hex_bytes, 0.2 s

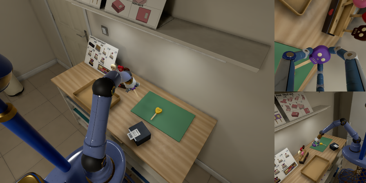R -48 859 849, 10 86 51, 50 -48 72, 50, tips 0 -31 146, 29 17 146, -29 17 146. Base. Camera 1026, 0 74 68, 100 1 0

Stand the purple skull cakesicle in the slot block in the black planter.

92985F8076EB8848A1C08800800800800800800800800800800800800
